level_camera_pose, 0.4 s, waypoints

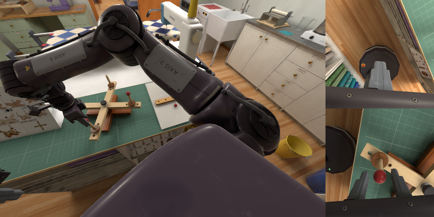R -368 455 258, 0 100 -1, -62 1 78, 42. L -417 392 -18, 0 100 0, 27 0 96, 0. Base. Head -44 54. Camera 655, 0 81 59, 100 0 0
R408614314500600499438501578042 L396598245500600500527500596000 B500500500 E500500

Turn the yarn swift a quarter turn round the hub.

R408614314500600499438501578002
